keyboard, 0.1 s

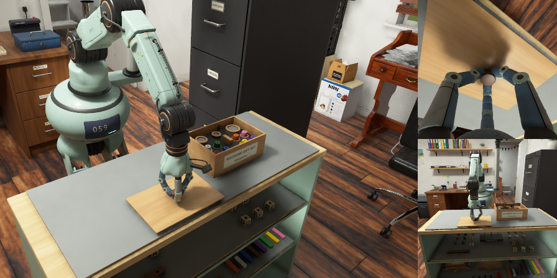R -55 669 786, 1 100 0, -75 0 -66, 16, tips 0 -15 146, 14 9 146, -14 8 146. Base. Camera 1506, 3 52 85, 100 -6 0

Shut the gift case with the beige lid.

> r8 x15
